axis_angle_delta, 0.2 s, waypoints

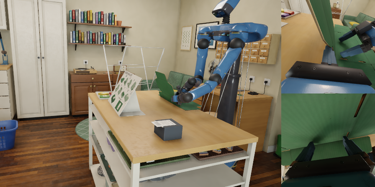R 512 43 851, 64 -5 -77, 10 100 1, 94. L 589 117 887, -3 -95 -31, -100 4 -2, 0. Base. Camera 1487 1576 1309, -38 -90 -22, -93 38 5

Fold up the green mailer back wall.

right position: 0.1 0.1 -0.3; rotation: 0.94 0.21 0.25 0.7
left position: 0.4 -0.6 -1.8; rotation: 0.74 0.21 0.64 2.5; gripper: 0.0
base: 0.0 0.0 0.0
